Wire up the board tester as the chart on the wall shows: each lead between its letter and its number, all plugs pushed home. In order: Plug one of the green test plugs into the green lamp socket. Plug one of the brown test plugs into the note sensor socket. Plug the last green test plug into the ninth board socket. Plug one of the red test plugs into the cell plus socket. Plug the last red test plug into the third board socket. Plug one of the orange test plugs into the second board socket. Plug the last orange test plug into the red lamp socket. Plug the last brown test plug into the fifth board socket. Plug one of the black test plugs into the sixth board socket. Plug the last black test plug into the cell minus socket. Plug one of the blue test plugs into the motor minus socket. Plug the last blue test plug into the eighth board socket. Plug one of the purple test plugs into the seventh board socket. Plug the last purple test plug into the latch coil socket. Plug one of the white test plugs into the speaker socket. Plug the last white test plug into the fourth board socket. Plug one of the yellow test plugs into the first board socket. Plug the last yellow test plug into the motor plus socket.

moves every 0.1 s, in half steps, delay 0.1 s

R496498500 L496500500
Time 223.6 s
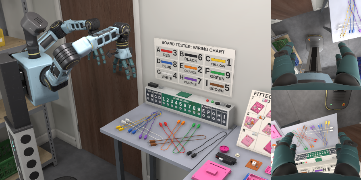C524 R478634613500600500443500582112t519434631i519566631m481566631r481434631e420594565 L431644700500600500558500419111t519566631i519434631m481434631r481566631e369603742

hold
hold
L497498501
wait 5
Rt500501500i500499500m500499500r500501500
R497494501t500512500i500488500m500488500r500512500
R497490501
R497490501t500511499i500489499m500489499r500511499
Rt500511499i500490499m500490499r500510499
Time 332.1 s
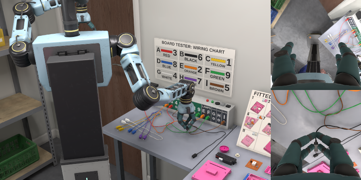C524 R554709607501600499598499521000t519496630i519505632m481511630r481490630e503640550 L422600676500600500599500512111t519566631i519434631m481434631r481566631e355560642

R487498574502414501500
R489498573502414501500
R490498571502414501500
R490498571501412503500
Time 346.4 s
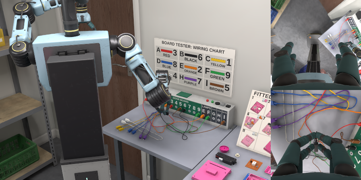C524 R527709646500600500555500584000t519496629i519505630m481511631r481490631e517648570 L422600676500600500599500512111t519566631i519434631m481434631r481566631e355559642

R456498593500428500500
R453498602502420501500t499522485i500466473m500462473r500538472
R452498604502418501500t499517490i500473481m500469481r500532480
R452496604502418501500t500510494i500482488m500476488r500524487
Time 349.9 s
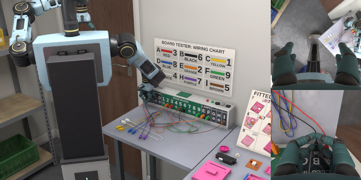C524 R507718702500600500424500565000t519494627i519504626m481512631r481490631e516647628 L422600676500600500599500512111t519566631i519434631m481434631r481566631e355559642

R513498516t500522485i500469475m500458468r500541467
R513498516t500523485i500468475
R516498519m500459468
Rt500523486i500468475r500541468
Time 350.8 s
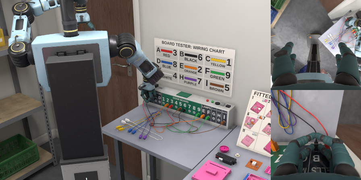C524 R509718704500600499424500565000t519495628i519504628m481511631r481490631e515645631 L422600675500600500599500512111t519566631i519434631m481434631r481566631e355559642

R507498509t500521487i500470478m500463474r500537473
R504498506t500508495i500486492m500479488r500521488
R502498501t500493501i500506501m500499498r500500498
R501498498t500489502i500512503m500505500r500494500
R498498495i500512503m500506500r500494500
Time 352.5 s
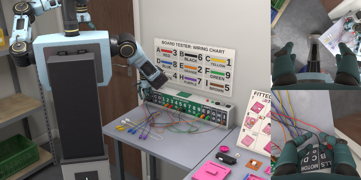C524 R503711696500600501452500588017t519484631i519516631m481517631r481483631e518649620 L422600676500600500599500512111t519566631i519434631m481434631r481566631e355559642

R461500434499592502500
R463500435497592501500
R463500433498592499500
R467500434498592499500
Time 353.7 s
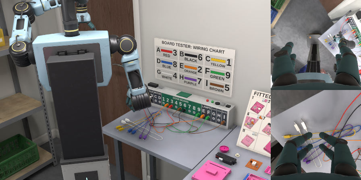C524 R486711662499600500591501541017t519483631i519516631m481517631r481483631e495661586 L422600676500600500599500512111t519566631i519434631m481434631r481566631e355559642

R479498421499592497500
R477498419501592498500
R478500417500590500500e438466421
R481502420498584499500e471462425
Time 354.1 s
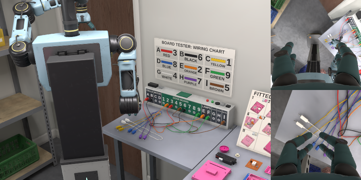C524 R483711648500600500599500486017t519483631i519516631m481517631r481483631e481659572 L422600676500600500599500512111t519566631i519434631m481434631r481566631e355559642

R482506429498574499500e501464436
R488508446498556499500e513472454
R491510467500534500500e516482470
R496506483500516500500e514492486
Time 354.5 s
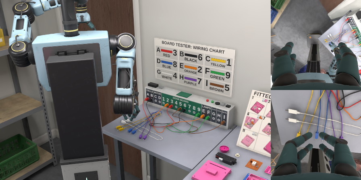C524 R480711636500600500583500444017t519483631i519516631m481517631r481483631e478652560 L422600676500600500599500512111t519566631i519434631m481434631r481566631e355559642

R497502492500506500500e508498495
hold
hold
hold
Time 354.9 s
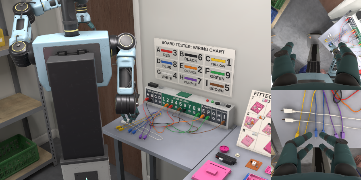C524 R479712634500600500578500438017t519483631i519516631m481517631r481483631e480651558 L422600676500600500599500512111t519566631i519434631m481434631r481566631e355559642

R500508500
R503518503
R510536508500502500500
R512550513
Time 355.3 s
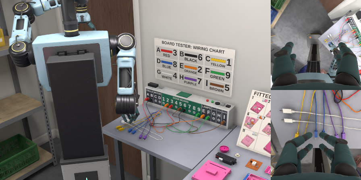C524 R480714634500600500578500438017t519483631i519516631m481517631r481483631e480651558 L422600676500600500599500512111t519566631i519434631m481434631r481566631e355559642

R513562511
R510564508502502501500
R504554501
R500540500
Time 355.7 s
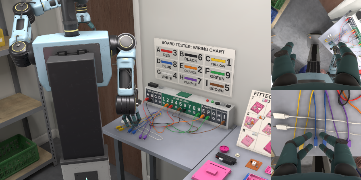C524 R482725637500600499578500437017t519483631i519516631m481517631r481483631e480654562 L422600676500600500599500512111t519566631i519434631m481434631r481566631e355559642

R498524499
R501514498500500500500
hold
hold
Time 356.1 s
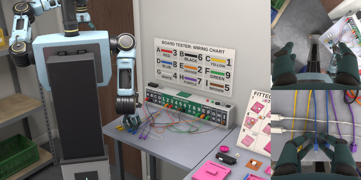C524 R482729637500600500577500437017t519483631i519516631m481517631r481483631e480654563 L422600676500600500599500512111t519566631i519434631m481434631r481566631e355559642

hold
Rt500505500i500496500m500495500r500505500
hold
R498500499t500505500i500495500r500505500
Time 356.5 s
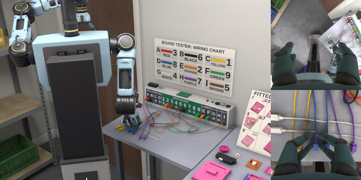C524 R482729637500600500577500437013t519486631i519516631m481515631r481485631e480654563 L422600676500600500599500512111t519566631i519434631m481434631r481566631e355559642

R498500499t500505500i500495500m500495500r500505500
Rt500505500i500494500m500501500r500500499
Rt500505500i500499499m500500499r500500499
Rt500505500i500499499m500500499
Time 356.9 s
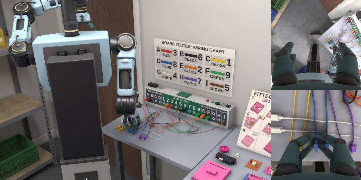C524 R482729637500600500577500437006t519492631i519515632m481514632r481487631e480654563 L422600676500600500599500512111t519566631i519434631m481434631r481566631e355559642

Rt500505500
Rt500505500
Rt500503499i500494498m500495499r500504499
Rt500511494i500479491m500481492r500519492
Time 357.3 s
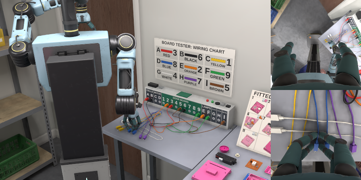C524 R482729637500600500577500437002t519498631i519516631m481514631r481487631e480654563 L422600676500600500599500512111t519566631i519434631m481434631r481566631e355560642

Rt500519487i500465480m500467481r500533481
Rt500526481i500458470m500460470r500540470
hold
hold
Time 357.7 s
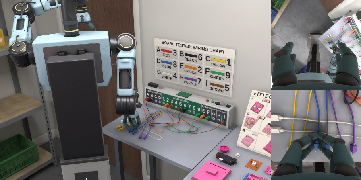C524 R482729637500600500577500437000t518500630i519510630m481511630r481490630e480654563 L422600676500600500599500512111t519566631i519434631m481434631r481566631e355559642

Rt500524482
hold
hold
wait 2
Rt500498498i500494497
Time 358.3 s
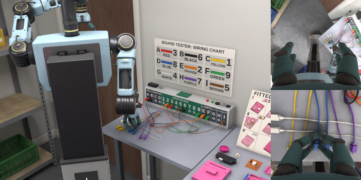C524 R482729637500600500577500437000t518500629i519510630m481511630r481490630e480654563 L422600676500600500599500512111t519566631i519434631m481434631r481566631e355559642

Rt500484501i500508501
Rt500483502
Rt500487502
hold
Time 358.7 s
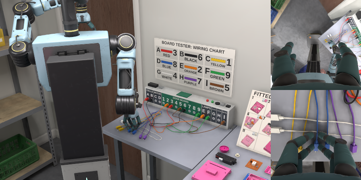C524 R482729637500600500577500437013t519486630i519515630m481511630r481490630e480654563 L422600676500600500599500512111t519566631i519434631m481434631r481566631e355559642

hold
hold
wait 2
R499492497
R499482497
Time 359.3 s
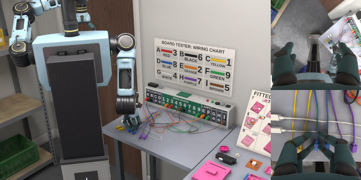C524 R482729637500600500577500437018t519482631i519516631m481511630r481490630e480654563 L422600676500600500599500512111t519566631i519434631m481434631r481566631e355559642

R501458498e507496492
R500434500500498500500
R503414508500488500500
R506410517500476500500
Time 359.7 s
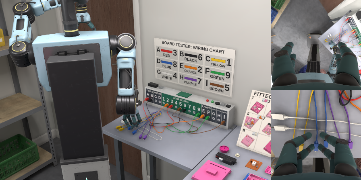C524 R482723637500600500578500437019t519482631i519517631m481511630r481490630e481654561 L422600676500600500599500512111t519566631i519434631m481434631r481566631e355559642

R513426535500454500500
R518452548500436500500e568524552
R523476558500420500500e584524566
R528490562500414500500
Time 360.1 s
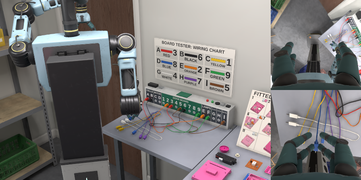C524 R484710642500600500590500456019t519482631i519518631m481511630r481490630e487656565 L422600676500600500599500512111t519566631i519434631m481434631r481566631e355560642

R528496562500410500500
R527496559500410500500
R526496557500410500500
R526498555500410500500
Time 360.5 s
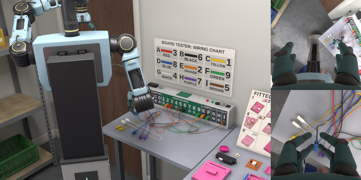C524 R488709653500600499600500507019t519482631i519518631m481511630r481490630e501658577 L422600676500600500599500512111t519566631i519434631m481434631r481566631e355559642

R527498553500410500500
R530498552502410501500
R530498550502410501500
R531498548501410503500
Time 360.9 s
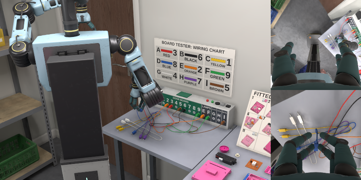C524 R493709662501600499582500557019t519482631i519518631m481511630r481490630e512656588 L422600676500600500599500512111t519566631i519434631m481434631r481566631e355559642

R532498546500410500500
R534496547500410500500
R534496545502408501500
R537496544502408501500
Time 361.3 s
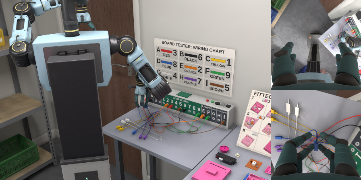C524 R499709671501600499541500591019t519482631i519518631m481511630r481490630e521652598 L422600676500600500599500512111t519566631i519434631m481434631r481566631e355559642

R539498543502408501500
R543498544500410500500
R543498544500410500500
R543496544500410500500
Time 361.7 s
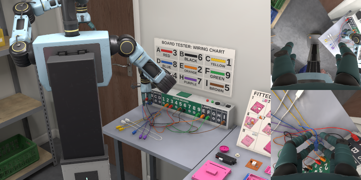C524 R506709679500600500487500599019t519482631i519518631m481511630r481490630e528646606 L422600676500600500599500512111t519566631i519434631m481434631r481566631e355559642

R544498542502414501500
R543500538502420501500
R534512530502434501500
R525524520501452498500
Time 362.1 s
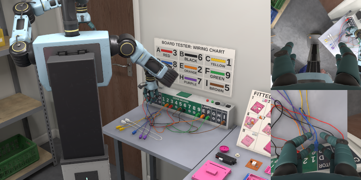C524 R513710686500600500440500580019t519482631i519518631m481511630r481490630e531641613 L422600676500600500599500512111t519566631i519434631m481434631r481566631e355559642

R513538511501472498500
R508544507
R501538503
R501526503
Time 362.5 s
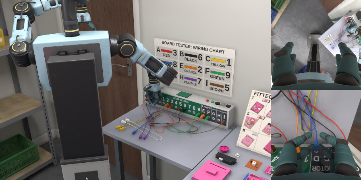C524 R517715690500600499424501565019t519482631i519518631m481511630r481490630e530641616 L422600676500600500599500512111t519566631i519434631m481434631r481566631e355559642

hold
hold
R499498497
hold
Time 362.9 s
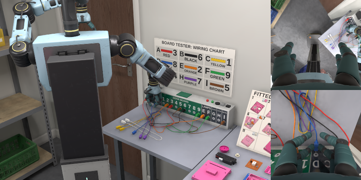C524 R517719690500600500424500565019t519482631i519518631m481511630r481490630e528642617 L422600676500600500599500512111t519566631i519434631m481434631r481566631e355559642

hold
hold
R503496499500492500500
R506494500502486501500
R507494503
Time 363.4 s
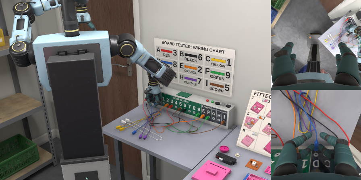C524 R518719690500600500423500563019t519482631i519518631m481511630r481490630e528642617 L422600676500600500599500512111t519566631i519434631m481434631r481566631e355559642

R507496505
R506498507500498500500
R507500509
R507500509
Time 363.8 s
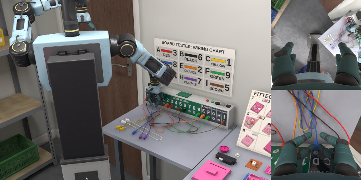C524 R519718691500600501420500560019t519482631i519518631m481511630r481490630e529642618 L422600676500600500599500512111t519566631i519434631m481434631r481566631e355559642

R508500512
R512500513
R515500516
R517500517
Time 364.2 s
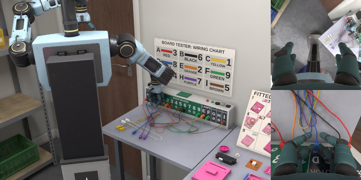C524 R520719693500600500420500560019t519482631i519518631m481511630r481490630e528642620 L422600676500600500599500512111t519566631i519434631m481434631r481566631e355559642

R516498519
R515500516
hold
hold
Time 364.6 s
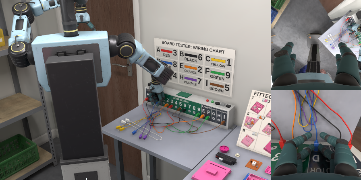C524 R521719694500600500420500560019t519482631i519518631m481511630r481490630e527642622 L422600675500600500599500512111t519566631i519434631m481434631r481566631e355560642

hold
hold
R508498507m500478488r500522488
R505498504m500501500r500501500
R502498501t500502500i500498500m500500499r500500499
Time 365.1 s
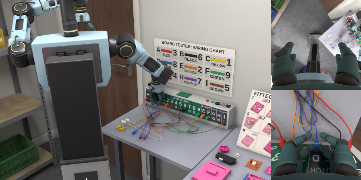C524 R521719694500600500420500560019t519482631i519518631m481511630r481490630e527642622 L422600675500600500599500512111t519566631i519434631m481434631r481566631e355560642

R499500497m500499500r500501500
R495498492500500500500
R493496489
R493490491
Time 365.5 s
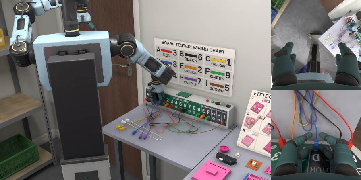C524 R522719695500600501420500560016t519484631i519516631m481513631r481488631e527642621 L423600677500600499599500512111t519566631i519434631m481434631r481566631e355559642

R493482491m500497499r500503499
R494468493500502500500
R493456491500506500500m500496498r500504498
R487460484500518500500m500500499r500499499
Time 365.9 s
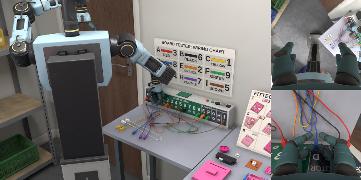C524 R521716693500600500420500560015t519484631i519516631m481513631r481489631e529641619 L422600676500600500599500512111t519566631i519434631m481434631r481566631e355559642

R480472473500534500500i500501500m500504500r500494500
R468486460499554502500m500505501
R459494450499572502500t500499500m500504501r500495501
R454498442500584500500
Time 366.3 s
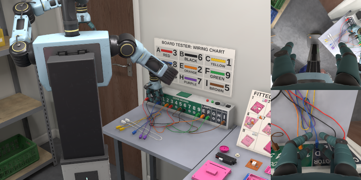C524 R518711690500600501431500573016t519484631i519516631m481514630r481486630e531640615 L422600676500600500599500512111t519566631i519434631m481434631r481566631e355559642

R451500438500590500500
R451498437500592500500
R452498439499594502500
R455500438499594502500
